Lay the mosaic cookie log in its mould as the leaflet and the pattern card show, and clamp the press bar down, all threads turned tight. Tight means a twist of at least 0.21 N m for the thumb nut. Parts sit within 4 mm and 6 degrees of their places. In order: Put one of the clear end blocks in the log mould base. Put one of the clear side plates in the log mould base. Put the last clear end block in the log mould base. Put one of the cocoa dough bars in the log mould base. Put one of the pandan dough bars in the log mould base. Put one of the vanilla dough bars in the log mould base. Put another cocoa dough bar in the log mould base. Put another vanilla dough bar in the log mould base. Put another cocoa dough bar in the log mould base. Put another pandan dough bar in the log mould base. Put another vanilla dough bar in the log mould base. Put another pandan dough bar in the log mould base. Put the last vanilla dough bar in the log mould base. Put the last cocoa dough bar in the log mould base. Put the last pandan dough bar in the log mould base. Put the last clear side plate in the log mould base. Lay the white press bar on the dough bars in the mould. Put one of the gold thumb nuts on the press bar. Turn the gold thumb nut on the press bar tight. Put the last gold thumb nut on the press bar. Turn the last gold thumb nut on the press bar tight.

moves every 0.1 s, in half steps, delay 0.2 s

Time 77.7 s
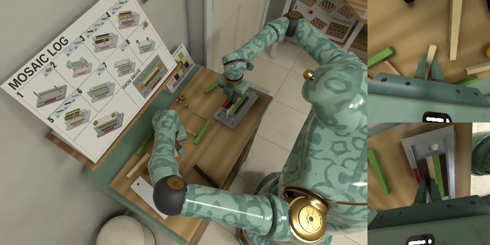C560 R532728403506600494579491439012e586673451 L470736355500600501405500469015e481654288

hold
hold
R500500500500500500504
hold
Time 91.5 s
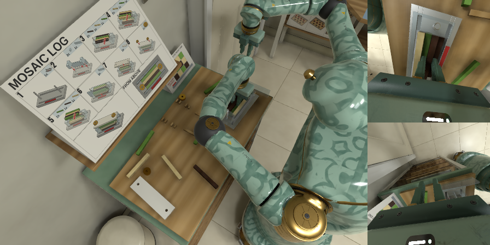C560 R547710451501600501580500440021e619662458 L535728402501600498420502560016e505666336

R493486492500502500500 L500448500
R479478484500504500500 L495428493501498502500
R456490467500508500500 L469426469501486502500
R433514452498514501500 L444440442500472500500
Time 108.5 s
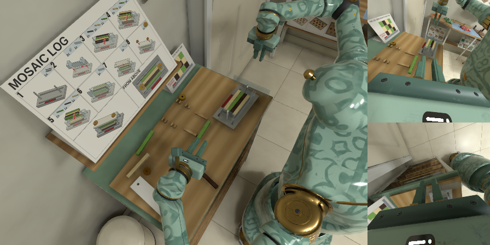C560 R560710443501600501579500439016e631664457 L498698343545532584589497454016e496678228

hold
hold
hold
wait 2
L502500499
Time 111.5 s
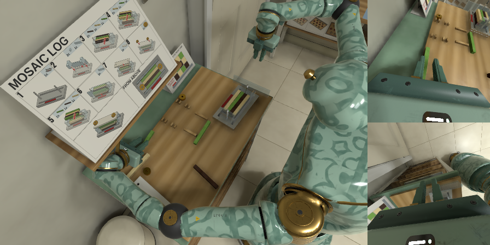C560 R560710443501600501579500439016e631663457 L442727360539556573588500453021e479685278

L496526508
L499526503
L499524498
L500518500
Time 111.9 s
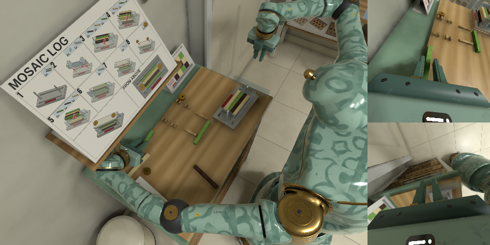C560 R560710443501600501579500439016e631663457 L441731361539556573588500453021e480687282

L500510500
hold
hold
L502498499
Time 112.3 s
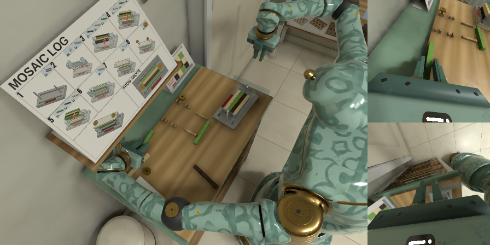C560 R560710443501600501579500439016e631663457 L441735361539556573588500453021e480689284

hold
hold
L500498500500500500497
L500498500500500500496
hold
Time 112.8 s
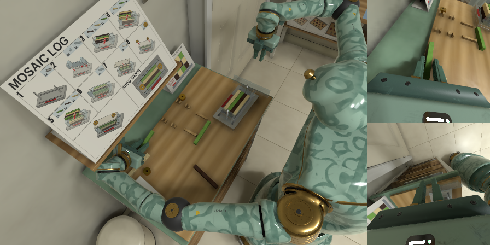C560 R560710443501600501579500439016e631663457 L441735361539556573588500453021e480689283

L502498499500500500497
hold
L499500498500500500497
hold
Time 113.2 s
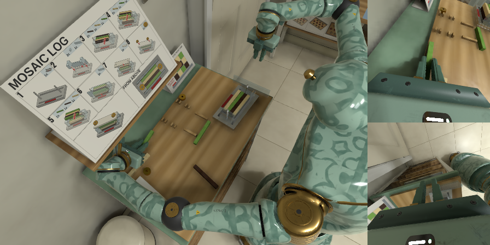C560 R560710443501600501579500439016e631663457 L441735361539556573588500453014e480689284

L502500499
hold
hold
hold
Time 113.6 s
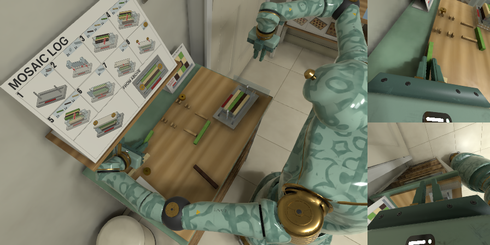C560 R560710443501600501579500439016e631663457 L441735361539556573588500453012e480689284

L500488500
L504476500
L530458502
L563448504500498500500
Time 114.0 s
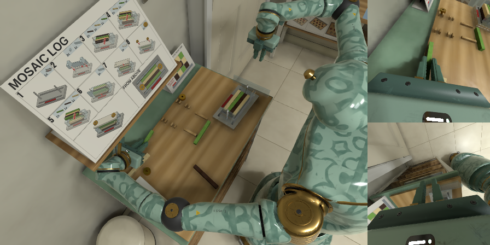C560 R560710443501600501579500439016e631663457 L441733361539556573588500453012e480689283

L595448510500496500500
L616456519
L624462529501498497500
L623464538e503484469
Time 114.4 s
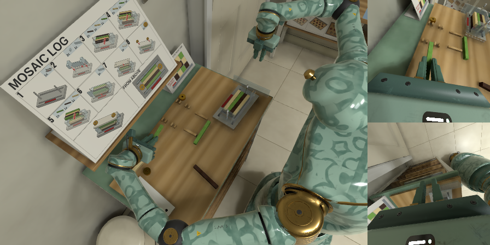C560 R560710443501600501579500439016e631663457 L455724363537557574589500455012e480685268

L620462543502502499500
L620462547500504500500
L617462553500508500500
L614462556502510499500
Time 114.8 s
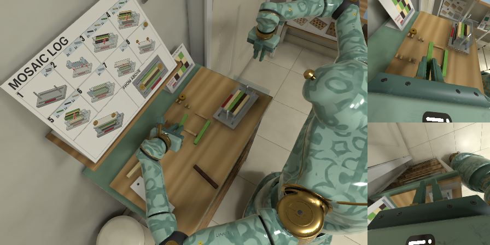C560 R560710443501600501579500439016e631664457 L481717371537556574589500455012e481682260

L611466559502512499500
L610470562500512500500
L607474565500512500500e494474581
L609480564502512499500
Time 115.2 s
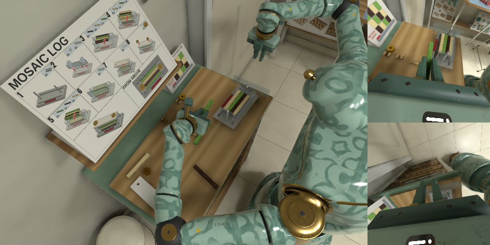C560 R560710443501600501579500439016e631664457 L505710383542556571586500449012e479679269

L606494563502510499500
L596510558500508500500
L568532541500506500500
L542548523500504500500
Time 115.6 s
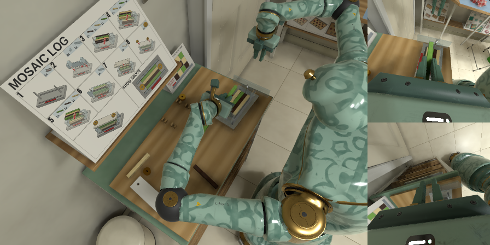C560 R560710443501600501579500439016e631664457 L528707397548556568582500442012e479674288

L518548508502502499500
L504540500
L499522498
hold
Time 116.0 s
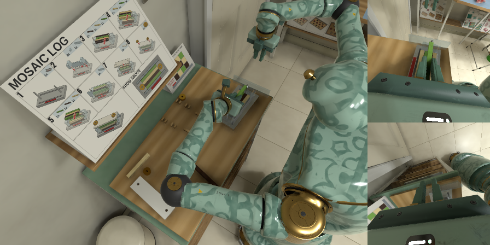C560 R560710443501600501579500439016e631664457 L536716401550556566580500440012e481678297

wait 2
L502502495
L505506492499502498500
L505520492
L503530497
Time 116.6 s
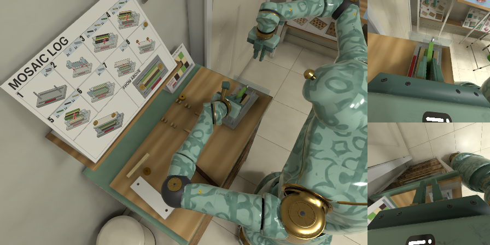C560 R560710443501600501579500439016e631664457 L536718401550556566580500440012e481680297

L502522499
L502508499
hold
hold
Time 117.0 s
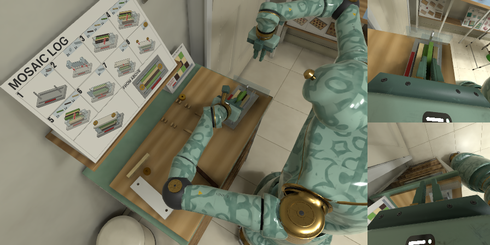C560 R560710443501600501579500439016e631664457 L536723400551556566579499439012e481683297

L499498498500500500504
hold
L500496500
L502488499
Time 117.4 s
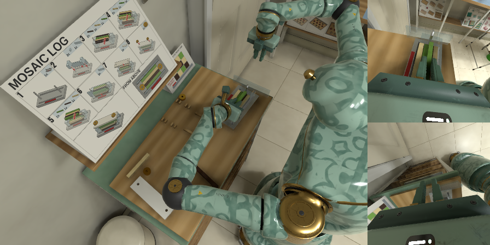C560 R560710443501600501579500439016e631664457 L536723400551556566579499439016e481683296

L501474497
L498450490
L495432476e490454478
L480442441
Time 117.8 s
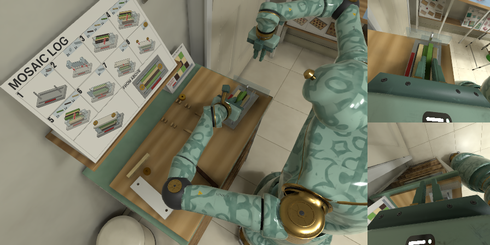C560 R560710443501600501579500439016e631664457 L536721400551555566579499439016e481682296

L463464405500502500500
L450486386
L441500387
L435508394
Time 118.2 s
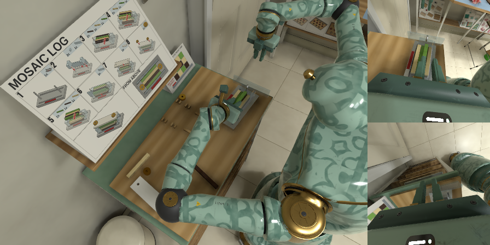C560 R560710443501600501579500439016e631664457 L532709388551556566579499439016e478675284

L427512399
L420518404
L413522409497504499500
L409524414496504501500e529496434
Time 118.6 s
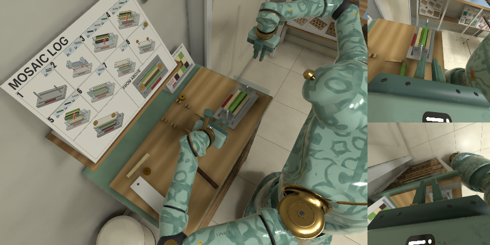C560 R560710443501600501579500439016e631664457 L517710366551555566579500439016e481678257

L404526420495502504500
L399526429493500505500
L393530435491502505500
L388530445491504505500
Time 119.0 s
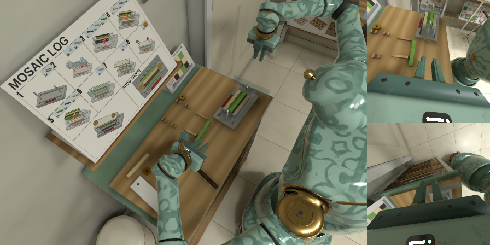C560 R560710443500600501579500439016e631664457 L498715348551557564579500438016e487678241

L385528455491504505500
L381528465492502507500
L379530472492498507500
L382530486494496507500
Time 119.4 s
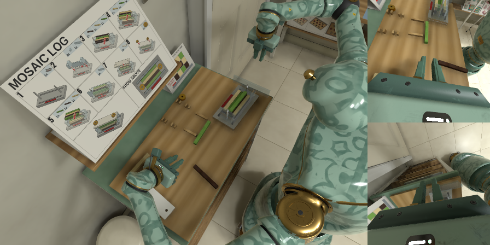C560 R560710443501600501579500439016e631664457 L471721335550562560577499437016e486679245

L389526499494494507500
L404520510494496507500
L423514516494498507500
L445512518
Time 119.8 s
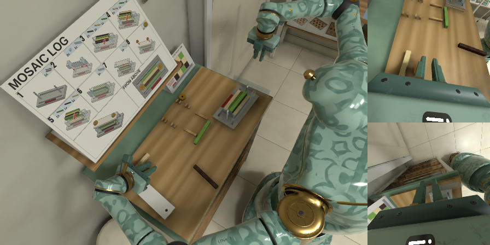C560 R560710443501600501579500439016e631664457 L450726333546566559579500438016e481680256

L465510515497500503500
L482506509
hold
hold
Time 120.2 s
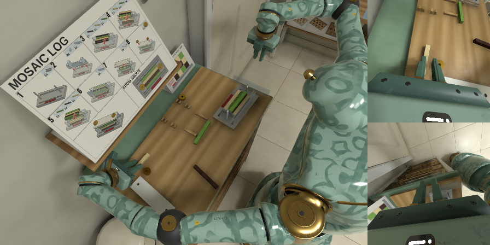C560 R560710443501600501579500439016e631664457 L437728336545569558579500439016e478680275

hold
L500506500499500503505
L498512501
L500520500
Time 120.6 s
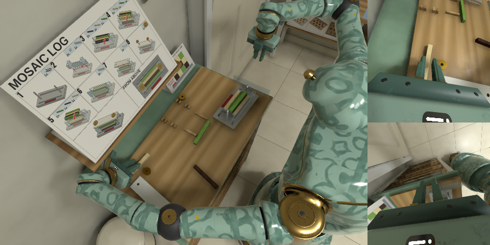C560 R560710443501600501579500439016e631664457 L436728337544569557579500439016e478680277

L500526500
L500524500
L502518499
L502510499
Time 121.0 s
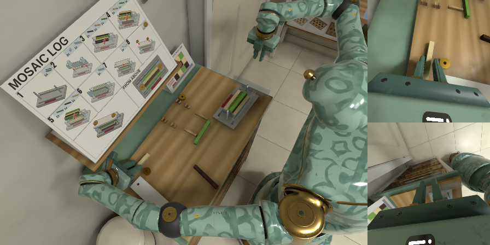C560 R560710443501600501579500439016e631664457 L436733337544570557579501439021e479682279

hold
hold
hold
L499498498500500500497
L499498498500500500496
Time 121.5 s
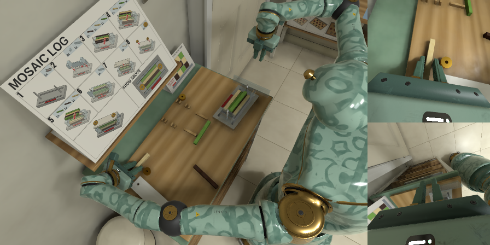C560 R560710443501600501579500439016e631664457 L436735337544570557579501439021e479684280

hold
L503498501500500500497
hold
L502498499500500500497
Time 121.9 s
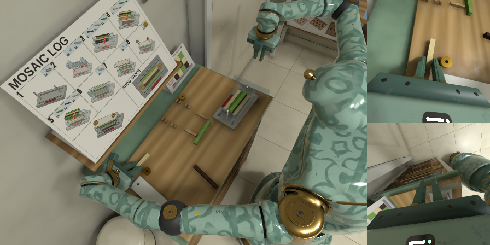C560 R560710443501600501579500439016e631664457 L436735337544570557579500439014e479683280

hold
hold
hold
L500488500
L503476497
